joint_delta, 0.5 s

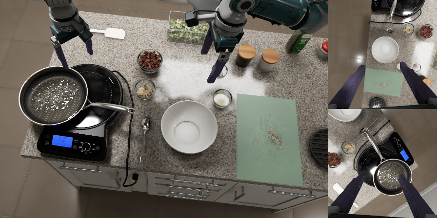R joints 24 82 -18 105 -97 93 -30, 296 -394 408, 9 0 -100, 73 -68 6, 75. L joints 90 5 -65 83 -95 108 0, 342 -21 515, 6 -11 -99, -97 -23 -4, 80. Torso joints 927. Camera 790 -113 1159, -43 -1 -90, -11 99 4

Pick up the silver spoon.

R446492491594433360481453 L486603455718434363593500 T499
